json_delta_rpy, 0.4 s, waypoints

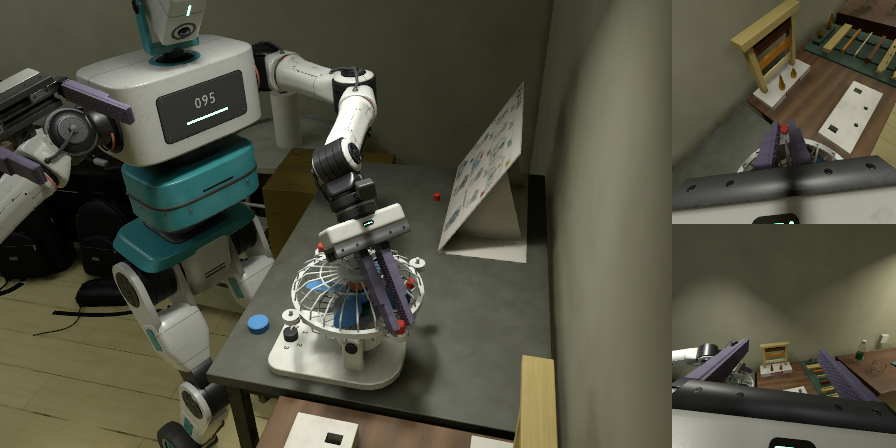R 414 -350 501, 96 22 -15, 20 -97 -14, 128. L 695 -85 183, 62 -20 -76, -30 -95 0, 16. Base. Camera 1085 -592 773, -60 59 -54, 73 68 -6

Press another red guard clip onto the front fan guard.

{"right": {"position": {"x": 0.0, "y": -0.1, "z": -0.3}}, "left": {"position": {"x": -1.7, "y": -0.3, "z": -0.1}, "rotation": {"roll": 0.1, "pitch": 0.7, "yaw": 0.0}, "grip": 0.28}, "base": {"forward": -0.2, "left": 0.0, "turn_left": 0.0}}
